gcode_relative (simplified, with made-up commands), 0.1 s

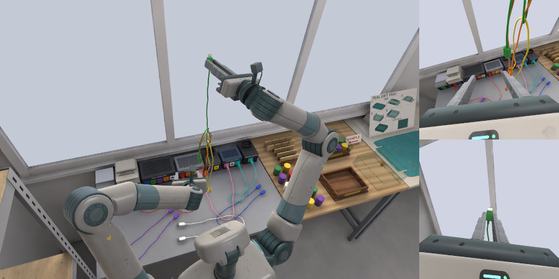R 514 -184 899, 99 12 1, 12 -97 -23, 17. L 483 -69 409, 77 -29 -57, -35 -94 -1, 80. Base. Camera -183 212 1348, 61 -35 -71, -47 -88 3

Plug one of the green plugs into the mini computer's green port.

T1 G91 G1 X0.0 Y0.0 Z0.0 A0.0 B0.0 C0.0 S0.0
T2 G91 G1 X-6.6 Y-23.4 Z-8.0 A-1.8 B-2.9 C-2.3 S79.6
